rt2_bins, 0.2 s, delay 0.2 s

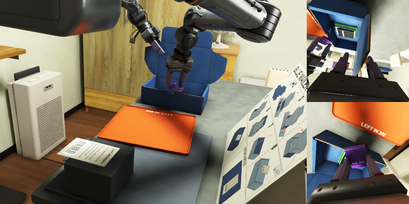R 515 -135 1049, 20 20 -96, -72 69 -1, 49. L 680 3 1137, 8 -70 -71, 99 13 -2, 55. Base. Camera -491 -507 1403, 84 39 -38, 44 -89 7

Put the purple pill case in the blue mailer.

0 155 131 116 131 126 112 135 128 128 128 128 128 128 107 128 128 128
